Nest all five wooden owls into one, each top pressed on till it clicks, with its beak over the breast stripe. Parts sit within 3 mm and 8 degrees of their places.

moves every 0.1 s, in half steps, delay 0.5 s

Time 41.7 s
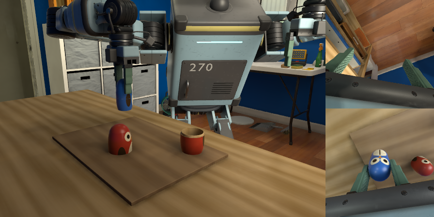C517 R474539428499600501561501421044e416488473 L607523436500600500600500506110e676483466

R577500432500476500500
R578500430500476498500
R575502431498476498500
R567508440498478500500e576500456
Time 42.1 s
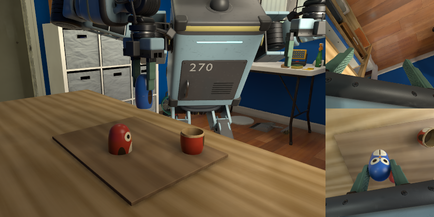C517 R490537413499600501574502433044e431482456 L607523436500600500600500506110e676483466

R557514449498480500500
R534522469498488500500
R511524488
R498516498
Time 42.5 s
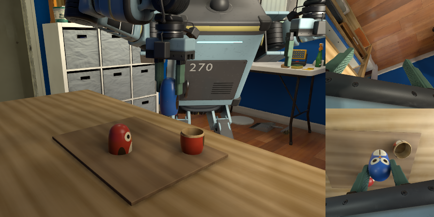C517 R507537398499600502585501448044e448482442 L608523436500600500600500506110e676483466

R498506502500500500500
hold
hold
hold
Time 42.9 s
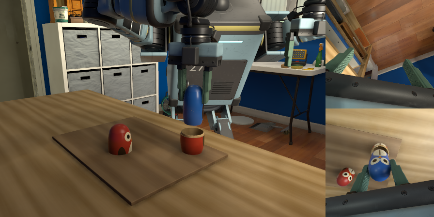C517 R517541389499600501591501458044e458484437 L608523436500600500600500506110e676483466

R498514500
R498530500
R498550500
R498558500
